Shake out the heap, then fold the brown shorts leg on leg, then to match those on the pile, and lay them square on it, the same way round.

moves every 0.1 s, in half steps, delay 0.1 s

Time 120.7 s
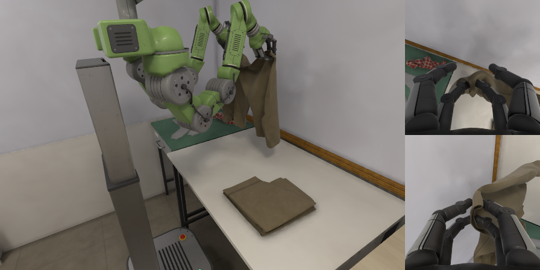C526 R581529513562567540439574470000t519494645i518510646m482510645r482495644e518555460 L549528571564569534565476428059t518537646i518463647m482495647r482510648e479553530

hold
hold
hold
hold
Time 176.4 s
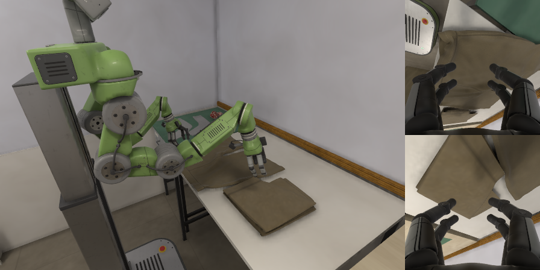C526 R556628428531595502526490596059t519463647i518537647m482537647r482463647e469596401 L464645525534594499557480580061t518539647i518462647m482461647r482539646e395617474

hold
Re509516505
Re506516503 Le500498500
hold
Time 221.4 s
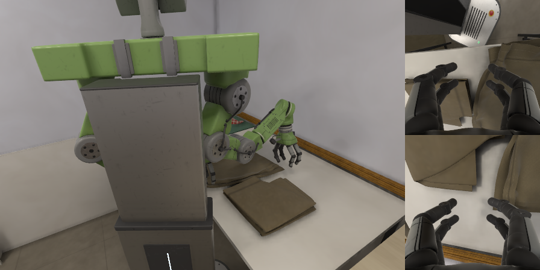C526 R597645464511598483454521587056t518464647i518536647m482536647r482464647e533603426 L499649441510599487467516593057t518536647i518463647m482464647r482536647e427617421

hold
hold
R496500501
hold
R498498498
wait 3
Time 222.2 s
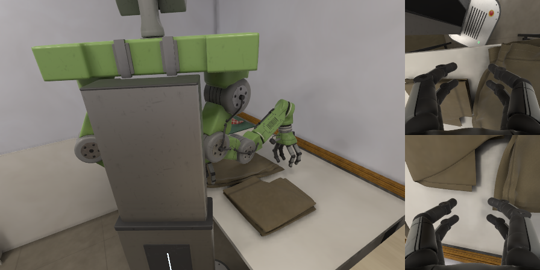C526 R597646464511598483454520587056t518464647i518536647m482536647r482464647e533603426 L499649441510599487467516593057t518536647i518463647m482464647r482536647e427617421

R498498500 B500500499
R498498502 B500501498
R497498504500498500500 B500501497
R497498504 B501501497
R497498504500498500500 B501501496
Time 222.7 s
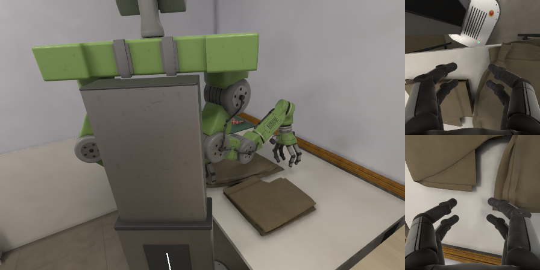C526 R597646464511598483454521587056t518464647i518536647m482536647r482464647e533603426 L499649441510599486468516593057t518536647i518463647m482464647r482536647e427617421

R497500506500498500500 B501502494
R495498509 B501502493
R495498511500496500500 B501502493
R495498511 B501502492
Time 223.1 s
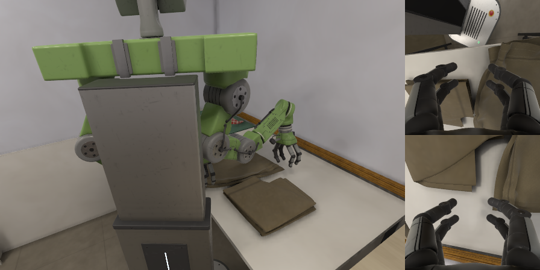C526 R597646464511598482455521587056t518464647i518536647m482536647r482464647e533603426 L499649441509599486469516594057t518536647i518463647m482464647r482536647e427617423

R495498511502496500500 B501503491
R494498513502496500500 B501503490
R494498515500496498500 B501503490
R494498517500496498500 B501503489
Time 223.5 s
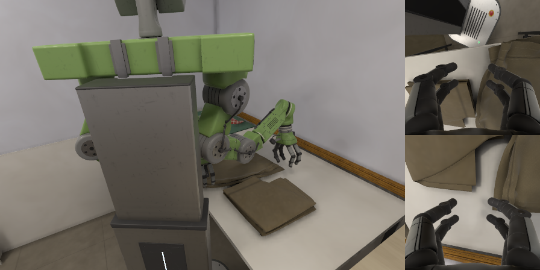C526 R597646464511598483454520587056t518464647i518536647m482536647r482464647e533603426 L499649440509599486472516595057t518536647i518463647m482464647r482536647e426617424

R494498517500494500500 B502504488
R494498517500494500500 B502504487
R492498519500494500500 B502504486
R493500521500494500500 B502505485
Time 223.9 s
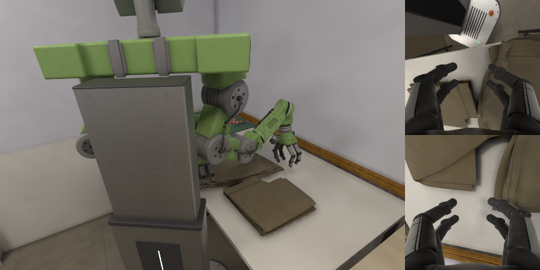C526 R597645464512598482454521586056t518464647i518536647m482536647r482464647e533603426 L499649440509599486475516595057t518536647i518463647m482464647r482536647e426617427

R493498521502494500500 B502505485
R491498523502494500500 B502505484
R491498523500494500500 B502505483
R493498523500494500500 B502505483
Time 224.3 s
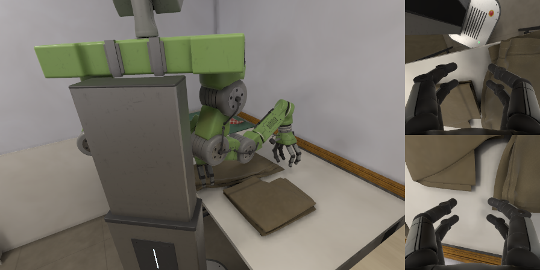C526 R596646464511598483454521586056t518464647i518536647m482536647r482464647e533602426 L499649440508599485480516597057t518536647i518463647m482464647r482536647e425617430

R493498525500492500500 B502505482
R491498527500492500500 B503506481
R489498528502492500500 B503506481
R490498530502492500500 B503506480
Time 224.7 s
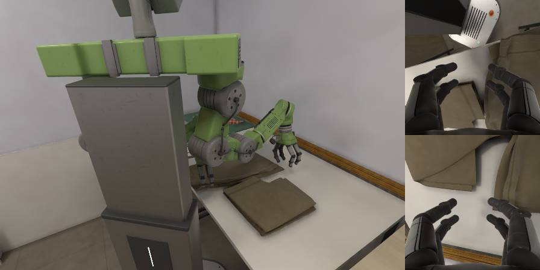C526 R597646464511598482454521586056t518464647i518536647m482536647r482464647e533602426 L499649439507599485486516598057t518536647i518463647m482464647r482536647e425617433

R490498530500492500500 B502506480
R492498529500492500500 B502506479
R492498529502492500500 B503506478
R490498530502492500500 B503507478
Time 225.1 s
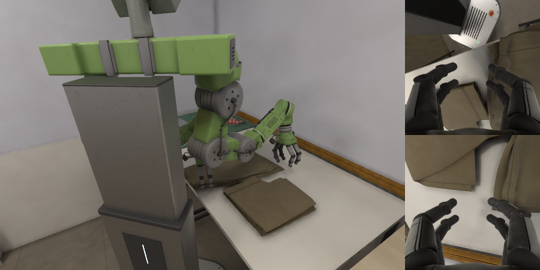C526 R597646464511598482454521586056t518464647i518536647m482536647r482464647e533601426 L499649438506599484492516598057t518536647i518463647m482464647r482536647e424617437

R490498532500490500500 B503507478
R488498532500490500500 B503507478
R488498534500490500500 B503507477
R490498534500490500500 B503507476
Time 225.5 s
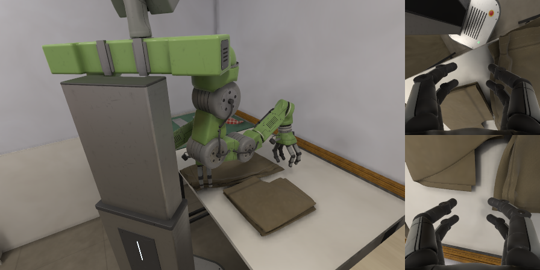C526 R596646464511598482454521586056t518464647i518536647m482536647r482464647e532601426 L498649438505599484499516599057t518536647i518463647m482464647r482536647e424617442

R490496532502492500500 B503507476
R488498534502492500500 B503507476
R488498534500490500500 B504507476
R489498536500490500500 B504508476
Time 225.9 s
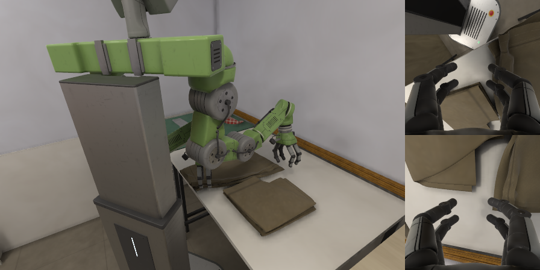C526 R597646464511598482454521587056t518464647i518536647m482536647r482464647e532600426 L498649437504599484506516599057t518536647i518463647m482464647r482536647e425617446

R489498538502490500500 B503508475
R489498538502490500500e502506516 B503507475
R488498534500490500500 Le496494501 B503507475
R488498534500490500500 B503508475
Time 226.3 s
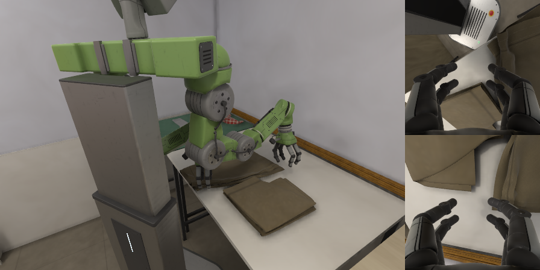C526 R597646464511598483454521586056t518464647i518536647m482536647r482464647e532600426 L498650437503599484513516598057t518536647i518463647m482464647r482536647e425617451

R489498536502490500500 B504508475
R489498538502490498500 B504508475
R489498538500490498500 B503507475
R489498536500490500500 B503507475
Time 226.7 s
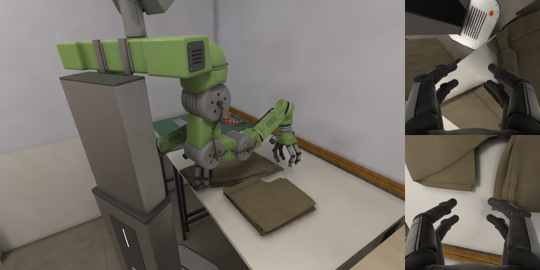C526 R597646464512598483454521587056t518464647i518536647m482536647r482464647e531600427 L498650436501599483521516596057t518536647i518463647m482464647r482536647e426616457

R488498534502490500500 B503508476
R490498534502490500500 B503508475
R489498536500490500500 B503507475
R489498536500490500500 B504507476
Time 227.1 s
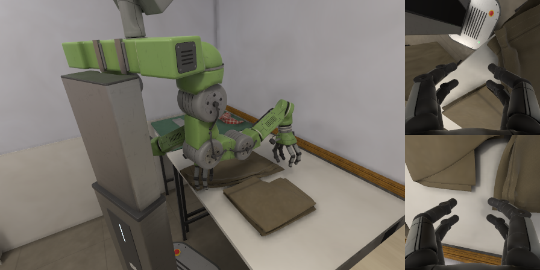C526 R597646464511598483454521587056t518464647i518536647m482536647r482464647e530599427 L497649435500599483528516595057t518536647i518463647m482464647r482536647e427616461

R489498536500490500500 B504507476
R490498534500490500500 B503507476
R490498534500490500500 B503507476
R488498534502490500500 B503507477
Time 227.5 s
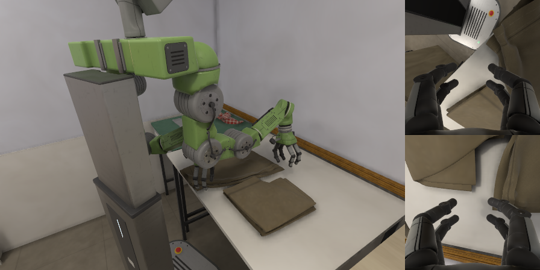C526 R597646464511598482454521586056t518464647i518536647m482536647r482464647e530598428 L497650435499599483535516592057t518536647i518463647m482464647r482536647e429616466

R488496534502490500500 B503507477
R490498532500492500500 B503507478
R490500532500492500500 B503507478
R490498532500492500500 B503507478
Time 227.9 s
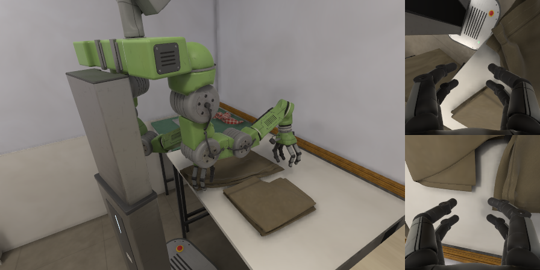C526 R597646464511598482454521586056t518464647i518536647m482536647r482464647e529598428 L497649434498599484541516590057t518536647i518463647m482464647r482536647e431616470

R490498532500492500500 B503506479
R492498531502492500500e502504514 B503506480
R492498529502492500500e500504514 B503506480
R489498528500492500500e500502514 B502506480
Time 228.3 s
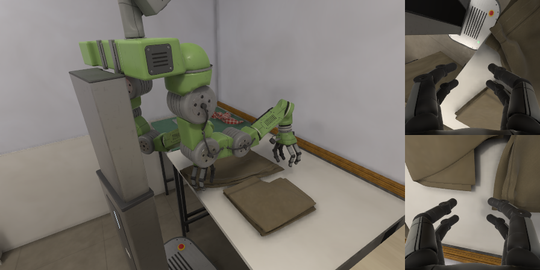C526 R597646464511598483454520587056t518464647i518536647m482536647r482464647e529597429 L496649434497599484547516587057t518536647i518463647m482464647r482536647e433616474

R489498528500492500500 B502506481
R491498525500492500500 B502506482
R493496525500492498500 B503506482
R491498525500492500500 B503505482
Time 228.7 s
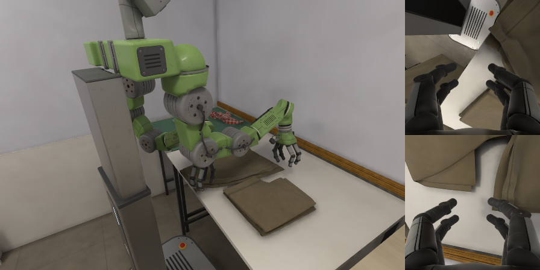C526 R596646464511598482454521586056t518464647i518536647m482536647r482464647e528597430 L496649434496599484552516584057t518536647i518463647m482464647r482536647e435616477

R491500525500494500500 B502505483
R493500523502494500500 B502505484
R493498521502494500500 B502504485
R493496521500494500500 B502504486
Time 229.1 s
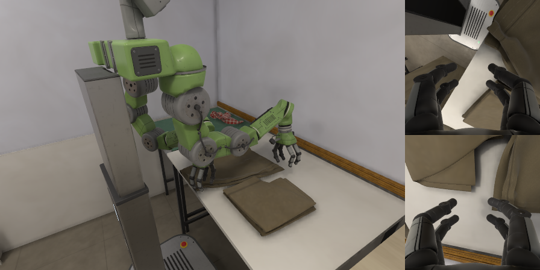C526 R596646464511598483454520586056t518464647i518536647m482536647r482464647e528597430 L496649434495599484556516581057t518536647i518463647m482464647r482536647e437616480

R494498519500494500500 B502504487
R494500517 B502504487
R494500517500496500500 B501504488
R494498517500494500500 B501503489
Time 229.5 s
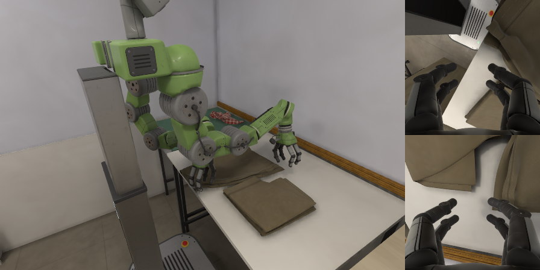C526 R597646464511598483455521587056t518464647i518536647m482536647r482464647e528596431 L495649433494599484560516579057t518536647i518463647m482464647r482536647e439616482

R494496515 B501503490
R494498513500496498500 B501503490
R496500513 B501503491
R495498511500498500500 B501502492
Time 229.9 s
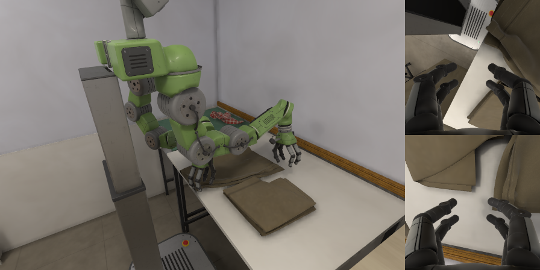C526 R596646464511598482454521586056t518464647i518536647m482536647r482464647e527596431 L495649433494599485562516577057t518536647i518463647m482464647r482536647e440616484

R495498509502498500500 B501502493
R497498508502496500500 B501502494
R497498506 B501502495
R497498504 B501501496
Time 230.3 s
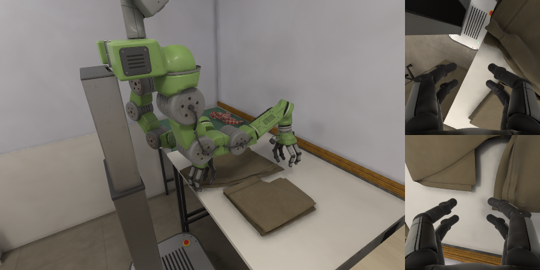C526 R597646464511598483454520586056t518464647i518536647m482536647r482464647e527596431 L495649433493599485563516576057t518536647i518463647m482464647r482536647e441616485

R497498504 B500501497
R498498502500498500500 B500501498
R496498502
hold
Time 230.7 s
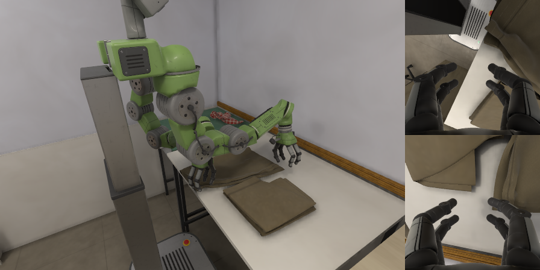C526 R597646464511598483454520586056t518464647i518536647m482536647r482464647e526596431 L495649433493599485564516575057t518536647i518463647m482464647r482536647e442616485

hold
hold
R498498502500494502500t500496500i500504500m500504500r500496500 L500498518501502496500t500504500i500497500m500496500r500504500
R497498504501488504500e504500501 L501494536503504494500e478486519
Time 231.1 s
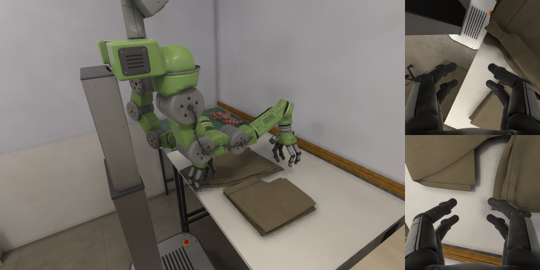C526 R596646464511598483453520586057t518464647i518537647m482536647r482464647e526596432 L495649433494599485565516575057t518536647i518463647m482464647r482536647e442616485

R497498506501484504500 L502492546503504492500i500497500
R497500506501482504500 L503494552505504489500
R497500506501480504500 L506496558505504489500
R497498508501478506500 L510494559507504489500
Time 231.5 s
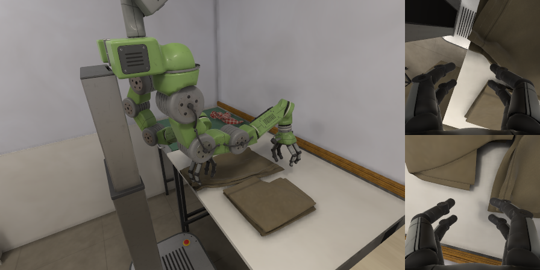C526 R596646466510598485442518580064t518460647i518540647m482540647r482460647e527596432 L496648444500599487568509573063t518540647i518461647m482460647r482540647e436614490

R497500508501478506500 L512494563506506487500
R497502508501476506500 L515494567506506487500
R495500511501474508500 L517494568508506485500
R495500511501472508500 L521494570508508485500
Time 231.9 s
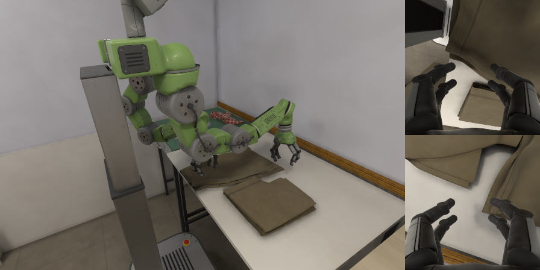C526 R596646468507599487428515568064t518460647i518540647m482540647r482460647e528595433 L499647459509599491571500570063t518540647i518460647m482460647r482540647e429613493

R496502513501472508500 L527496569508508485500
R496502513501472508500 L531498569508506485500
R496502513503470508500 L537500568507506491500
R494504513503468508500 L543500569508506499500
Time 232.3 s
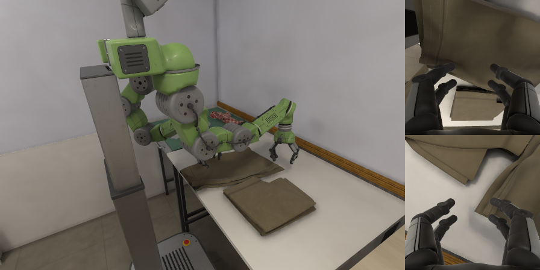C526 R595647471504599488414509550064t518460647i518540647m482540647r482460647e530594434 L506646475519598495575489566063t518540647i518460647m482460647r482540647e424614492

R494502513503468508500 L549500568506508503500
R494504513501468508500 L555500567507508505500
R494506515503468508500 L559500569507506505500
R494506515503468508500 L561498569507506505500
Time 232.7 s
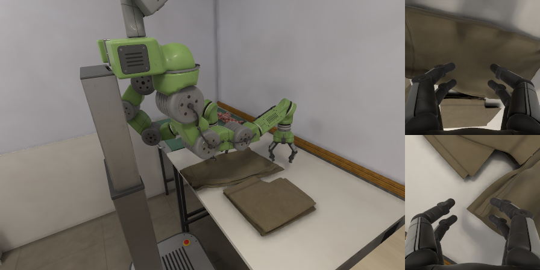C526 R594648474500600490404503528064t518460647i518540647m482540647r482460647e531594435 L517647490515599497579489561063t518540647i518460647m482460647r482540647e434613489

R492506515503470506500 L565498566506508503500
R492506515505470505500 L565500562506508503500
R492506515505470505500 L564500556507506505500
R492508515503470506500 L565500552505506505500
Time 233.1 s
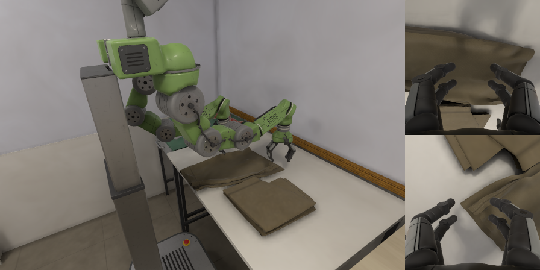C526 R592650478497600493400497504064t518460647i518540647m482540647r482460647e532594437 L531647505511599500582491556063t518540647i518460647m482460647r482540647e450610491

R494508515503470506500 L565500548503506506500
R494508513503472508500 L562502544501506506500
R492508513503474506500 L560506541499506508500
R492508513503476506500 L557512537497504510500
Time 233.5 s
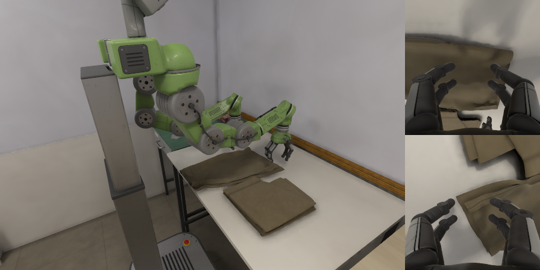C526 R591652481493600494402492482064t518460647i518540647m482540647r482460647e533594439 L545648516505600500585496552063t518540647i518460647m482460647r482540647e467606496

R494508513503476506500 L553514531495504511500
R493508511502478504500 L550516530495504511500
R493506511502480504500e502502504 L548518526495504509500e568458525
R493506509502482504500e507502507 L543516523497504506500e562462524
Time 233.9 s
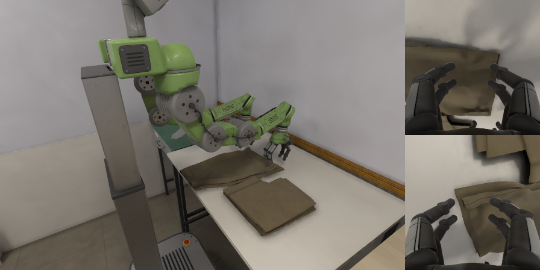C526 R590654484491599494407489465064t518460647i518540647m482540647r482460647e534593441 L556652523495600497587506549064t518540647i518460647m482460647r482540647e484599503

R493504509502484504500e505496505 L539514519497504506500e559472521
R493504507502486504500 L534512514497502506500
L519504506
R496500501500498500500 L504498499
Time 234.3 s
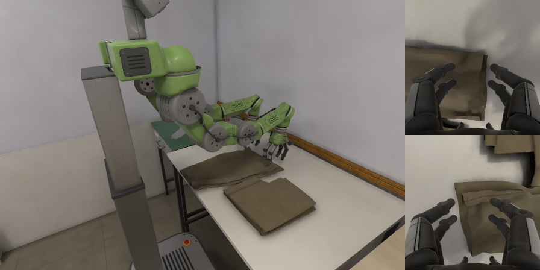C526 R589656487489599494412487454064t518460647i518540647m482540647r482460647e535593442 L564656528488599494588513547064t518540647i518460647m482460647r482540647e497592508

hold
hold
hold
R500498498
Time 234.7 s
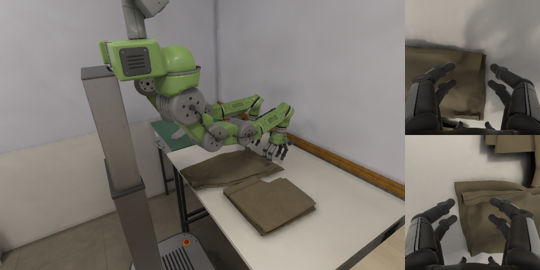C526 R589656487489599494412488454064t518460647i518540647m482540647r482460647e535593442 L564656527489599494588512547064t518540647i518460647m482460647r482540647e497591508

L500498498
R499498496 L501498496
hold
hold
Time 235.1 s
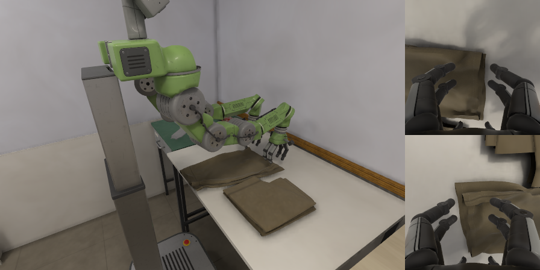C526 R589656486489599494412488454064t518460647i518540647m482540647r482460647e535593442 L565656527489599494588512547064t518540647i518460647m482460647r482540647e497591508

hold
R498506498 L496506501
R500514498502500498500 L496514501502500498500
R500518500501500496500 L496518501503500496500
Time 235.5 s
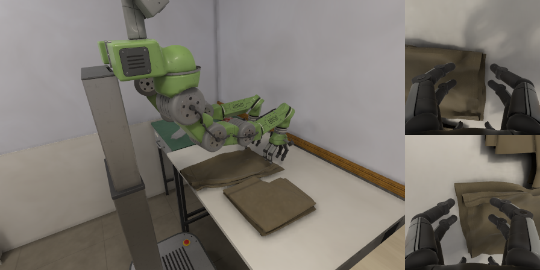C526 R589657486489599494412488454064t518460647i518540647m482540647r482460647e535593442 L565657527490599494588512547064t518540647i518460647m482460647r482540647e497591508

R498522498501500496500 L496522499
R498524500503500496500 L494524499501502496500
R500522500503500496500 L496522501
R498520498501500496500 L496520501502500498500
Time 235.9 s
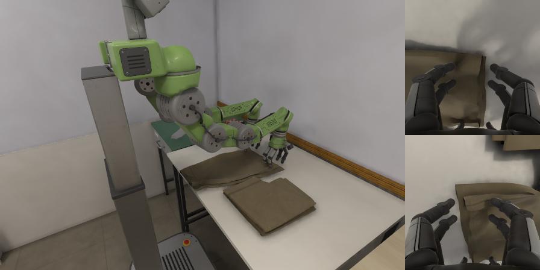C526 R590662487492600496412491453064t518460647i518540647m482540647r482460647e534596441 L564662527492600496588509546064t518540647i518460647m482460647r482540647e495595507

R498516498501500496500 L496516499502500498500
L496508499502500498500
R498500498
hold
